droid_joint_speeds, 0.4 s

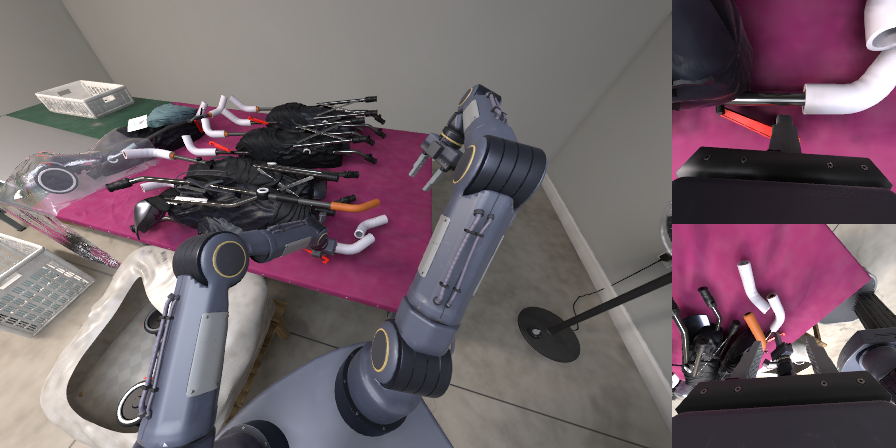R joints 34 23 -16 54 13 101 47, 403 -529 1096, 11 39 -91, -99 9 -8, 60. L joints -36 77 11 65 -42 37 25, 503 -240 794, 24 -24 -94, -71 -71 0, 0. Torso joints 494. Camera 42 -41 1506, 59 -32 -74, -48 -88 0

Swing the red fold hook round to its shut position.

[0.00, 0.00, 0.00, 0.00, 0.00, 0.00, 0.00, 0.45, 0.06, -0.21, -0.15, 0.48, -0.07, -0.30, 0.14, 1.00, 0.000]
